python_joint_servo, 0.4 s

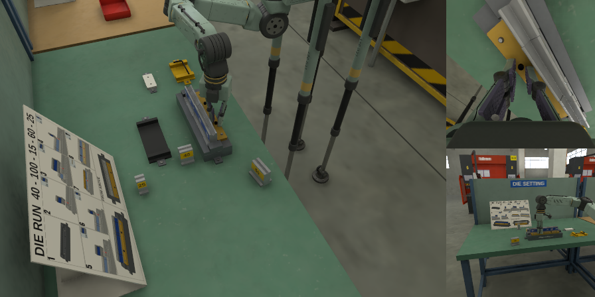R joints 8 108 -81 100 110 -95 39, 575 346 70, 0 0 -100, 82 -57 0, 15. Torso joints 583. Base. Camera 845 1095 824, -24 -62 -75, -93 37 0
arm.servo_j([0.138, 1.891, -1.415, 1.737, 1.916, -1.667, 0.679])
arm.gripper.move(0.015)
torso.move(0.583)
base.move(0.000, 0.000, 0.000)

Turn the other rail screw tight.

arm.servo_j([0.139, 1.889, -1.416, 1.739, 1.914, -1.665, 0.679])
arm.gripper.move(0.000)
base.move(0.000, 0.000, 0.001)
